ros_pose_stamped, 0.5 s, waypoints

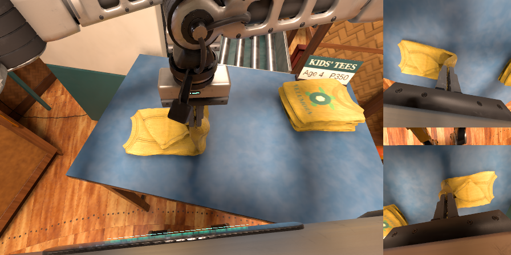R 323 -32 175, 0 -3 -100, 6 100 -3, 4. L 474 -45 176, 0 -2 -100, -5 -100 2, 4. Base. Head -5 57. Camera 110 -6 478, 54 -5 -84, -9 -100 0
right_pose: {position: {x: 0.3234, y: -0.0324, z: 0.1747}, orientation: {x: -0.030, y: -0.999, z: 0.016, w: 0.002}}
right_gripper: {position: 0.0044}
left_pose: {position: {x: 0.4741, y: -0.0449, z: 0.1755}, orientation: {x: 1.000, y: -0.027, z: -0.002, w: 0.012}}
left_gripper: {position: 0.0044}
base: {forward: 0.0000, left: 0.0000, turn_left: 0.000}
head: {pan: -0.088, tilt: 0.996}

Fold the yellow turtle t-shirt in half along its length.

right_pose: {position: {x: 0.3223, y: -0.0442, z: 0.1746}, orientation: {x: -0.048, y: -0.999, z: 0.018, w: 0.002}}
right_gripper: {position: 0.0000}
left_pose: {position: {x: 0.4715, y: -0.0630, z: 0.1756}, orientation: {x: 0.999, y: -0.046, z: 0.000, w: 0.014}}
left_gripper: {position: 0.0000}
base: {forward: 0.0000, left: 0.0000, turn_left: 0.020}
head: {pan: -0.087, tilt: 0.995}
